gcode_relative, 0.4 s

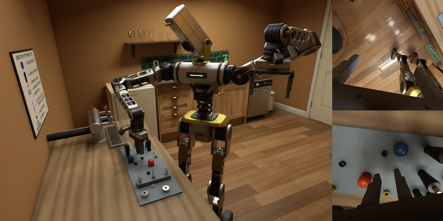R 414 -199 77, 0 0 -100, -34 -94 -1, 27. L 330 374 423, 0 0 -100, 0 -100 0, 110. Base. Camera 1164 416 641, -81 -48 -34, -49 87 -5

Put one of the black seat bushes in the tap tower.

T1 G91 G1 X-20.1 Y-8.8 Z-13.4 A-0.3 B-0.2 C3.5 S27.0
